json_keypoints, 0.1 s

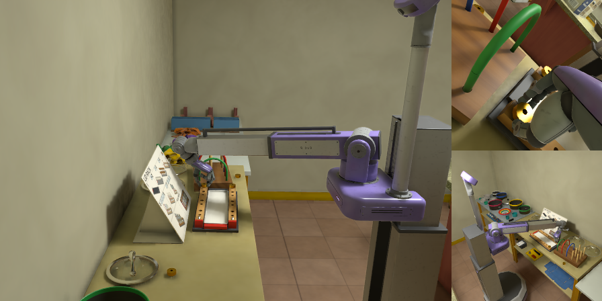R 664 -341 901, 0 0 -100, -99 -15 0, 23, tips 16 27 122, 24 65 123, 7 66 122, -8 28 64, -17 31 57. Base. Camera 596 1578 1659, -2 -96 -29, -100 1 2
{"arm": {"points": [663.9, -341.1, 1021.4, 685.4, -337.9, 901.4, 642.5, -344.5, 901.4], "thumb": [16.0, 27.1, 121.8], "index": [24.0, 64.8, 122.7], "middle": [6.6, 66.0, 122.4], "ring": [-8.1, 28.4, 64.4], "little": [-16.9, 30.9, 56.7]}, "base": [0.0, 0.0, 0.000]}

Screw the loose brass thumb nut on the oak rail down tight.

{"arm": {"points": [663.8, -341.0, 1021.3, 677.8, -338.2, 901.3, 649.5, -342.9, 901.3], "thumb": [16.5, 37.8, 118.7], "index": [22.7, 58.9, 122.1], "middle": [6.3, 60.6, 120.7], "ring": [-8.6, 28.5, 62.3], "little": [-16.1, 30.9, 57.7]}, "base": [0.1, 0.1, 0.000]}
